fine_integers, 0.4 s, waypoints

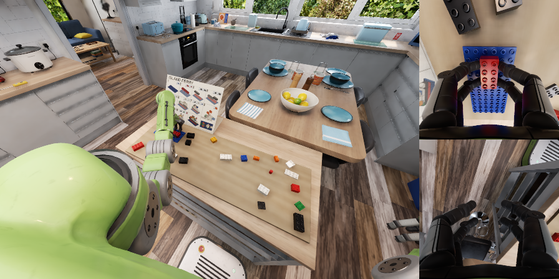R 473 -524 108, 0 1 -100, -38 93 0, 43, tips 18 -30 147, 18 29 147, -18 29 147, -18 -30 147. L 552 522 36, 2 1 -100, -100 0 -2, 25, tips 18 20 145, 18 -21 145, -18 -20 145, -18 21 145. Base. Camera 96 31 678, 59 31 -74, 46 -89 0
47290,-52374,10801,-6023,30796,74,4336,1842,-3003,14652,1842,2932,14681,-1842,2932,14681,-1842,-2974,14682,55172,52241,3618,-22107,22093,-114,2461,1850,2003,14512,1842,-2057,14505,-1842,-2007,14526,-1842,2065,14512,0,0,0

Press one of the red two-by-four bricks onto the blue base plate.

47577,-52142,10829,-5864,30864,50,4340,1842,-3007,14639,1842,2965,14687,-1842,2966,14687,-1842,-3007,14688,55133,52110,2778,-22172,22239,-118,1031,1853,650,14012,1842,-162,13756,-1842,-101,13769,-1842,171,13758,34,4,-1
